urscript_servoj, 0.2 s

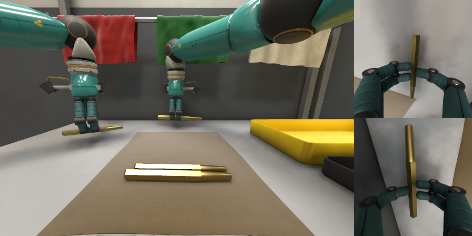R joints 112 17 -67 34 -102 86 43, 670 4 25, 13 0 -99, -99 5 -13, 12, tips 0 -16 129, 12 13 130, -12 13 130. L joints 90 67 -58 100 -92 94 78, 519 229 24, 0 0 -100, 91 41 0, 7, tips 0 14 130, 12 -11 130, -12 -11 131. Torso joints 412. Base. Head 0 13. Camera 193 0 134, 98 0 -22, 0 -100 0
servoj([1.9526, 0.2905, -1.1770, 0.5900, -1.7719, 1.5055, 0.7543]) # right
rq_move(231) # right
set_thumb([0.000, -0.016, 0.129]) # right
set_index([0.012, 0.013, 0.130]) # right
set_middle([-0.012, 0.013, 0.130]) # right
servoj([1.5684, 1.1628, -1.0089, 1.7526, -1.6072, 1.6433, 1.3635]) # left
rq_move(240) # left
set_thumb([0.000, 0.014, 0.130]) # left
set_index([0.012, -0.011, 0.130]) # left
set_middle([-0.012, -0.011, 0.131]) # left
set_torso([0.412])
set_base([0.000, 0.000, 0.0000])
set_head([0.0012, 0.2190])

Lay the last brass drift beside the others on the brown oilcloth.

servoj([1.9455, 0.3142, -1.1773, 0.6475, -1.7727, 1.5147, 0.7863]) # right
rq_move(255) # right
set_thumb([0.000, -0.012, 0.127]) # right
set_index([0.012, 0.010, 0.128]) # right
set_middle([-0.012, 0.010, 0.129]) # right
servoj([1.5684, 1.1629, -1.0086, 1.7539, -1.6070, 1.6438, 1.3645]) # left
rq_move(255) # left
set_thumb([0.000, 0.010, 0.127]) # left
set_index([0.012, -0.007, 0.128]) # left
set_middle([-0.012, -0.008, 0.129]) # left
set_base([0.000, 0.000, 0.0001])
set_head([0.0012, 0.2214])
